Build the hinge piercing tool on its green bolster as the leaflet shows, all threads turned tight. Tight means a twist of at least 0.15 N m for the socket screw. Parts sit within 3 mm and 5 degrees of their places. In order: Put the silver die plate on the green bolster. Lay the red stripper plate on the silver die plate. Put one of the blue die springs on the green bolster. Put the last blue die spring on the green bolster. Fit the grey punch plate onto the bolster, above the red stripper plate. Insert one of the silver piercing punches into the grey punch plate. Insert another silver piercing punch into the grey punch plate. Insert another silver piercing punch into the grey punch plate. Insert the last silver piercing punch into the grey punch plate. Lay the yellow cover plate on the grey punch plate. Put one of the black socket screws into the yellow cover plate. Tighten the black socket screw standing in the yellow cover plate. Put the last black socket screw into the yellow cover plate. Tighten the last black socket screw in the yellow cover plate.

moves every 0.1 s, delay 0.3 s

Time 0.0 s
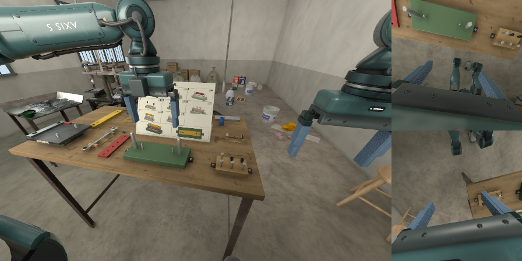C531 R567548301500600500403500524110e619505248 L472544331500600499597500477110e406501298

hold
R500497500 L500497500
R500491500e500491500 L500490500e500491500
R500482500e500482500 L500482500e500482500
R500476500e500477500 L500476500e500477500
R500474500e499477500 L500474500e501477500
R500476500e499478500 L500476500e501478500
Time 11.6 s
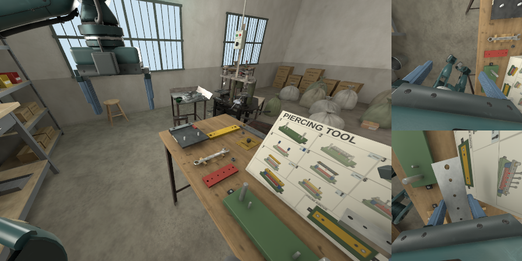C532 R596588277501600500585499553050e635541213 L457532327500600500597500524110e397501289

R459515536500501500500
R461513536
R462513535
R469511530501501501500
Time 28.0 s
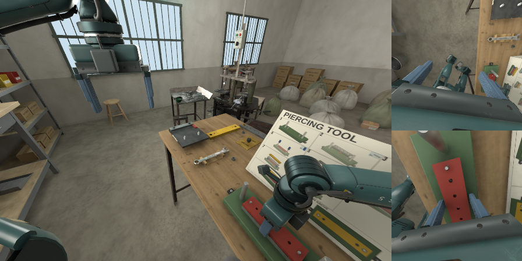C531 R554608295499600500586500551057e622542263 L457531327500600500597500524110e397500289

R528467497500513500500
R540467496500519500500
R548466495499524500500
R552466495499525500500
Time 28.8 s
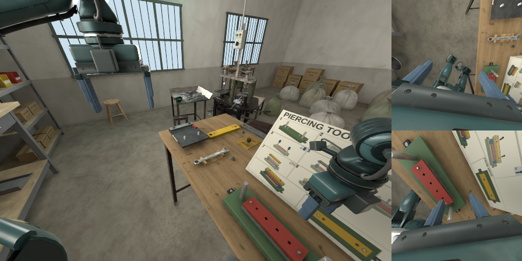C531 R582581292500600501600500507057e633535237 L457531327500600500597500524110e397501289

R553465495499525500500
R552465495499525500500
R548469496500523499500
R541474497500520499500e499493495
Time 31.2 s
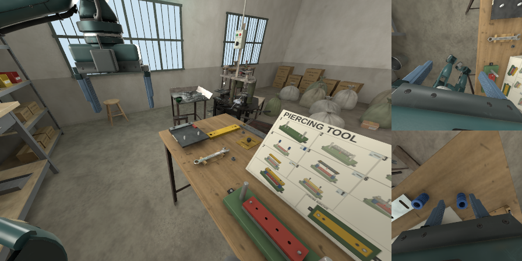C532 R670602284500600500519500402057e635539218 L457531327500600500597500524110e397500289

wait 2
R493503497500500500494
R487506493
R485510491
R487514493
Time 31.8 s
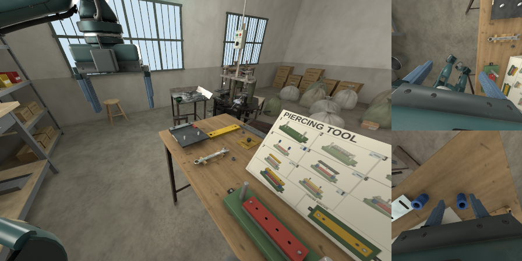C532 R668603284500600500519500402057e635539217 L457531327500600500597500524110e397500289

R493516496
R498515498
R499509500
hold
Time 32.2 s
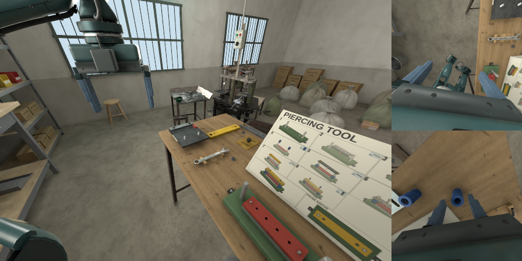C531 R663608281500600500519500402051e635542212 L457531327500600500597500524110e397500289

hold
hold
R501499500500500500460
R501500500500500500460
R500500500500500500460
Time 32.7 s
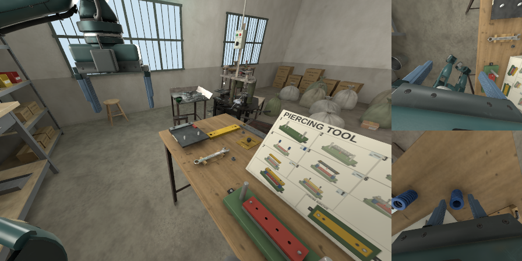C531 R663610281500600500519500402051e635542213 L457531327500600500597500524110e397500289

R500500500500500500461
hold
hold
R500495500
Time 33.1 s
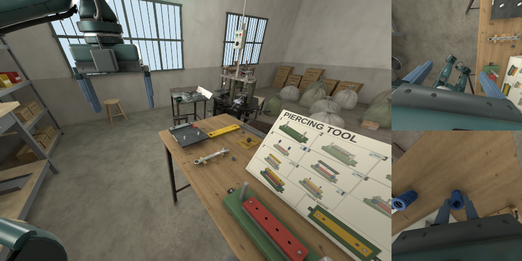C531 R663610281500600500519500402030e635542213 L457531327500600500597500524110e397500289

R500485500
R499470501
R498455503500499500500
R497444505500497500500
R497438507500496500500
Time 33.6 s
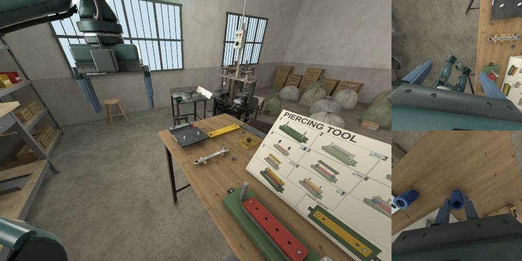C532 R663606281500600500519500402030e635542212 L457531327500600500597500524110e397500289

R495436510500495500500
R491436515499492500500
R486439520499489499500
R480442526500486499500e495471530
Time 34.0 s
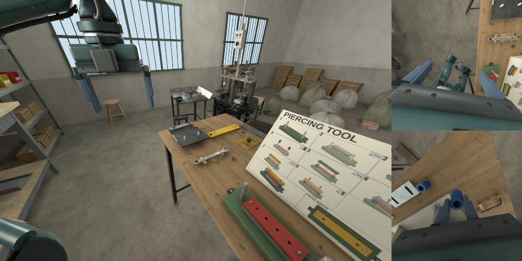C531 R662582284500600501523501403030e635538215 L457531327500600500597500524110e397500289

R474446528500484500500e492469530
R469449527500482500500
R460458527500479500500e488472525
R450471527500476500500e486469519
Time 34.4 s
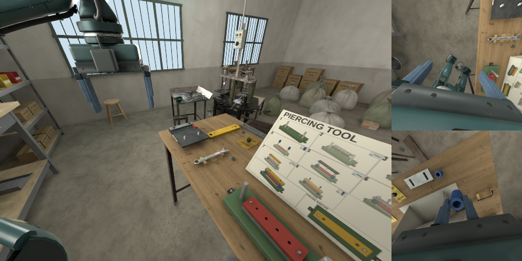C532 R655556293500600500540500408030e633526228 L457531327500600500597500524110e397500289

R443484525500474500500e488476515
R439495521500473500500e491486513
R438506516500473500500
R438515512500473501500
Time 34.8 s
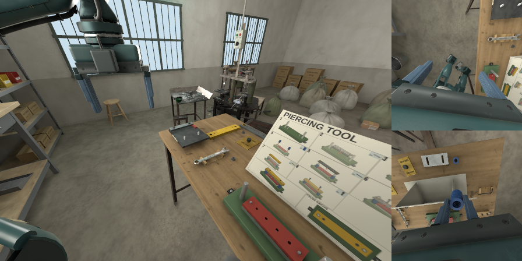C532 R637540305501600500567499426030e627514237 L457531327500600500597500524110e397500289

R438523510500473501500
R440529507500474501500
R441532505501475501500
R441532503501476501500e493500518
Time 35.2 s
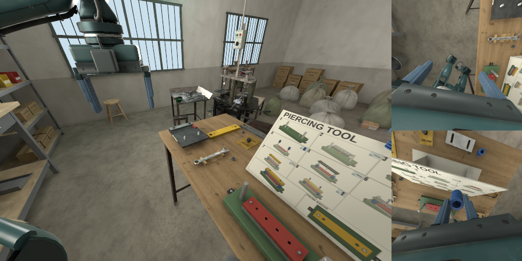C531 R610544312501600500591499458030e625513243 L457531327500600500597500524110e397500289

R441532501500476500500e490498522
R441532500500475500500e487500526
R441533500500475501500e485505531
R441532499500475501500e483508534
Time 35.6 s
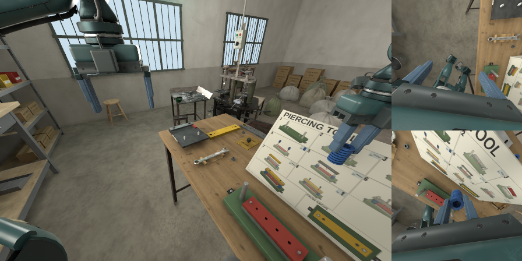C531 R584557313500600500600500494030e622513251 L457531327500600500597500524110e397500289

R445530498500477501500e481507533
R451526497501480501500
R462520498501484501500
R475514498500489500500
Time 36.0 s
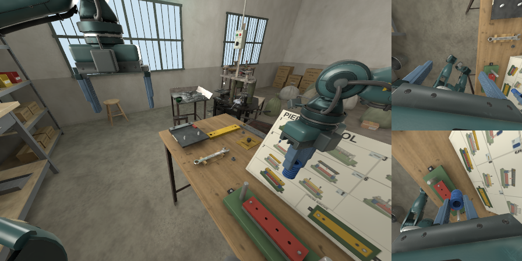C532 R557572313501600500594500535030e614515265 L457531327500600500597500524110e397500289

R486508499500494500500
hold
R499500500
R500500500500500501500
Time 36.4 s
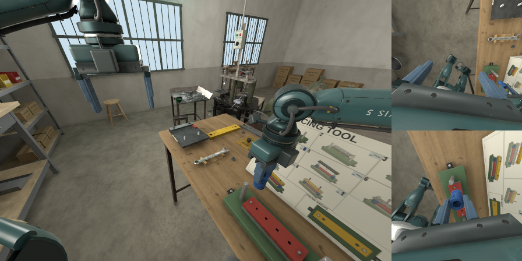C532 R545579312501600500586500551030e608516272 L457531327500600500597500524110e397500289

hold
hold
R500499500
hold
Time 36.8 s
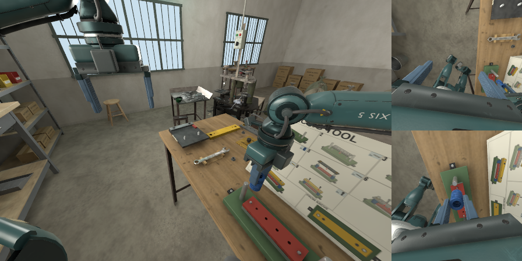C531 R544579312500600500586500551030e609517272 L457531327500600500597500524110e397501289

hold
R496502508
R491504515
R490507515
R493508512
R497505506
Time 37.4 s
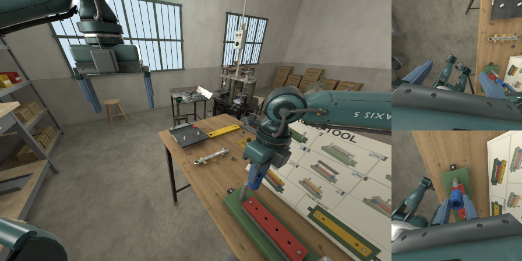C532 R542580316500600500586500551030e606517275 L457531327500600500597500524110e397501289

hold
R500500500
hold
hold
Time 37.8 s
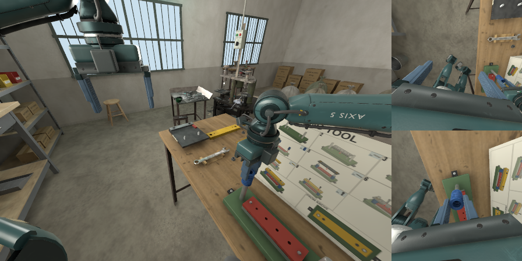C531 R541582318500600500586500551030e604518277 L457531327500600500597500524110e397500289

R500501500
R500503500
R500504500
R500504500
R500503500
R500503500
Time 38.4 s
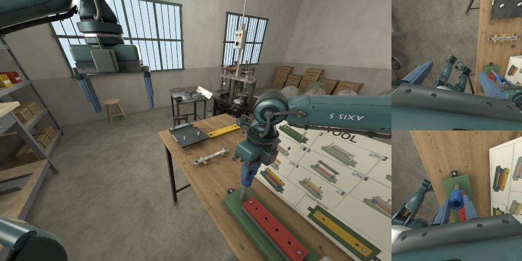C532 R541583318500600500586500551030e604519278 L457531327500600500597500524110e397501289

hold
hold
hold
R500509500
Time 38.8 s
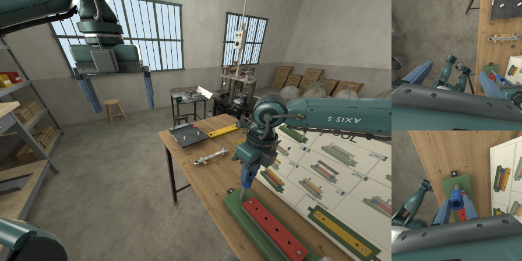C532 R541584318500600500586500551030e604519278 L457531327500600500597500524110e397501289

R500519500
R500529500
R500533501
R499532501e497511506
